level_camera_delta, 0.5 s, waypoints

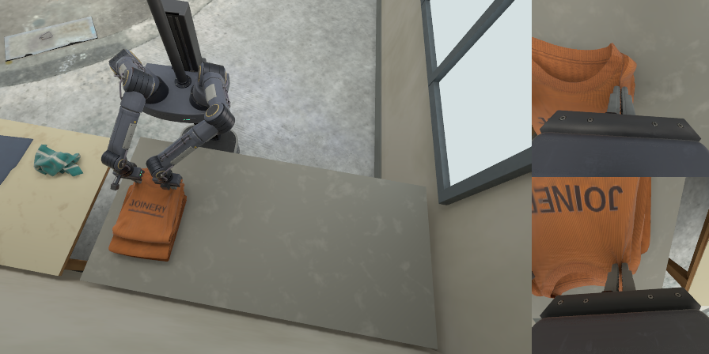R -562 1153 446, 0 100 0, -99 0 13, 6. L -390 1152 418, 0 100 0, 99 0 -13, 2. Base. Camera 2069, 4 92 38, 100 -4 0

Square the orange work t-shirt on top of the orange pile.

R502501507500500500501 L501501506500500500498 B500500500
